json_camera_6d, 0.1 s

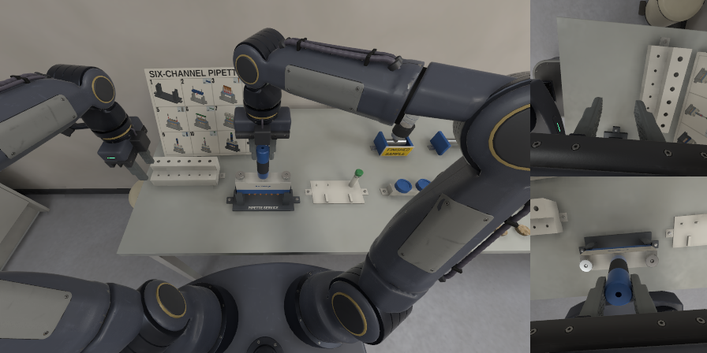R -6 -55 512, 0 57 82, 100 -1 1, 31. L -305 -22 539, 0 57 82, -1 -82 57, 42. Base. Head -6 55. Camera 1408, 0 -57 -82
{"right": {"position": [-0.006, -0.055, 0.512], "rotation": [-0.011, -0.823, 0.569, 1.000, -0.008, 0.007], "gripper": 0.031}, "left": {"position": [-0.305, -0.022, 0.539], "rotation": [-1.000, 0.008, -0.001, -0.007, -0.822, 0.569], "gripper": 0.042}, "base": [0.000, 0.000, 0.000], "head": [-0.098, 0.966]}

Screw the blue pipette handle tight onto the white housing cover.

{"right": {"position": [-0.006, -0.054, 0.513], "rotation": [-0.011, -0.823, 0.568, 1.000, -0.008, 0.008], "gripper": 0.025}, "left": {"position": [-0.305, -0.022, 0.539], "rotation": [-1.000, 0.008, -0.001, -0.007, -0.822, 0.569], "gripper": 0.043}, "base": [0.000, 0.000, 0.000], "head": [-0.097, 0.966]}
